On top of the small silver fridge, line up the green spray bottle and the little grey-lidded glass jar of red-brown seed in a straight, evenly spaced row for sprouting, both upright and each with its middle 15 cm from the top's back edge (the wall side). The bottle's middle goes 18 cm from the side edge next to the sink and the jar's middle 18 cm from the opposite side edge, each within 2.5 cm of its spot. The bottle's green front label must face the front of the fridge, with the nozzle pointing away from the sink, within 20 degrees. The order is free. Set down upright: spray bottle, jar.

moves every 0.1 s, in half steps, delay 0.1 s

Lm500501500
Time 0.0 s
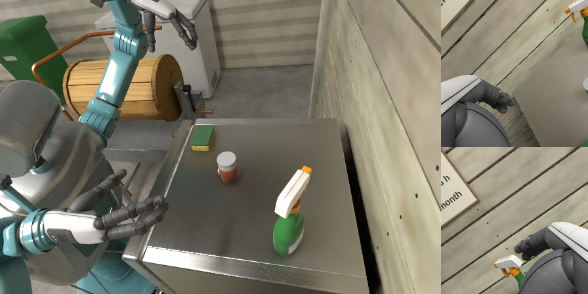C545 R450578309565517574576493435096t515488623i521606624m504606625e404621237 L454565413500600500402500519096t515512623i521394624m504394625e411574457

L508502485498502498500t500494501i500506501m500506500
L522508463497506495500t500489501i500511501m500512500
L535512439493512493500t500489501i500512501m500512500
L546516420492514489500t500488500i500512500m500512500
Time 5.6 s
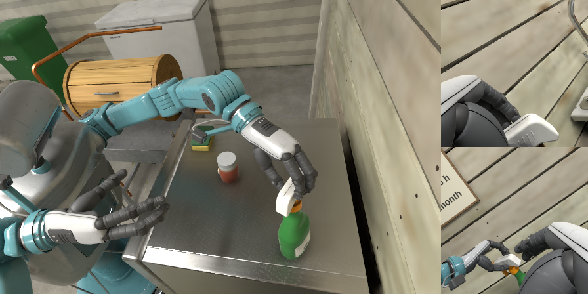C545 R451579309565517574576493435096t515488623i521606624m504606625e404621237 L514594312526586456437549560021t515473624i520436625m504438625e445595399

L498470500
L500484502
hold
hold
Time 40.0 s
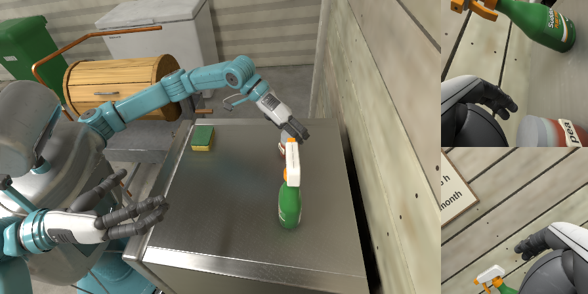C545 R450579309565517574576493435096t515488623i521606624m504606625e404621237 L527623380543590508452516586078t515500624i521407625m504407625e443609437

L446438510
L438454511
L442468512e476482539
L454478509
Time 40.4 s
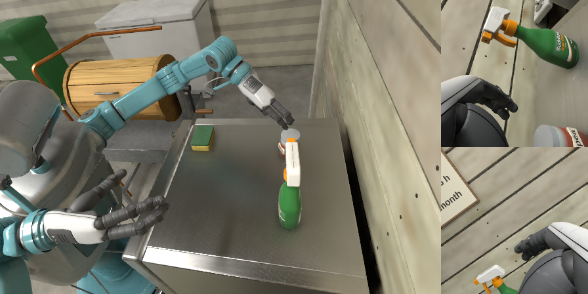C545 R450578309565517574576493435096t515488623i521606624m504606625e404621237 L516611382544590508452516586078t515500624i521407625m504407625e439604442

L473486506
L490494502
L498498500
hold
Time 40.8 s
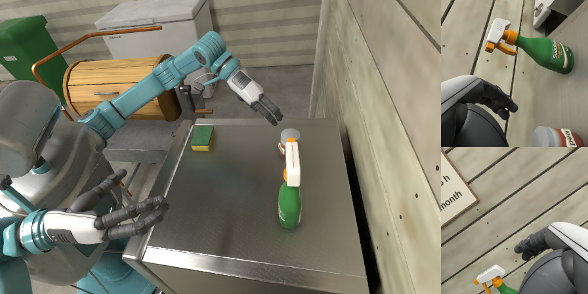C545 R450578309565517574576493435096t515488623i521606624m504606625e404621237 L511608383544590508451516586078t515500624i521407625m504407625e436602447

hold
hold
hold
hold
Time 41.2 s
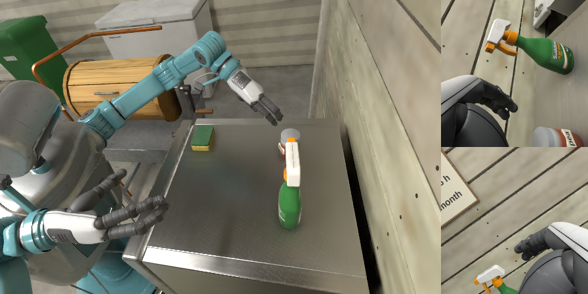C545 R450578309565517574576493435096t515488623i521606624m504606625e404621237 L511608383543590508451516586078t515500624i521407625m504407625e437602446

hold
hold
hold
hold
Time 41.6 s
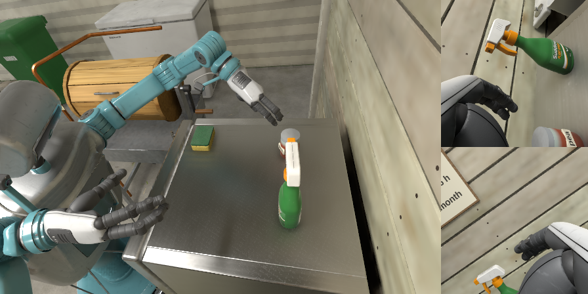C545 R450578309565517574576493435096t515488623i521606624m504606625e404621237 L511608383543590508451516586078t515500624i521407625m504407625e437602446

hold
hold
hold
hold
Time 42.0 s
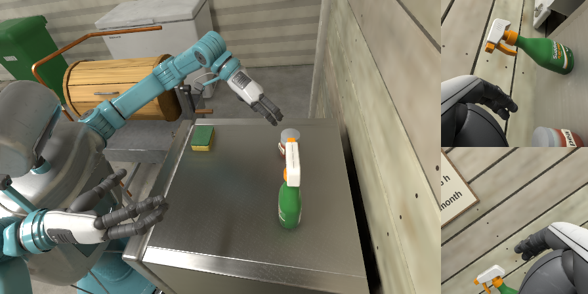C545 R450578309565517574576493435096t515488623i521606624m504606625e404621237 L511608383543590508451516586078t515500624i521407625m504407625e437602446

hold
hold
hold
hold
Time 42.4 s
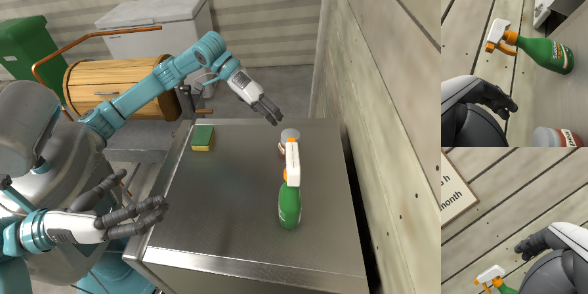C545 R450578309565517574576493435096t515488623i521606624m504606625e404621237 L511608383543590508451516586078t515500624i521407625m504407625e437602446

done
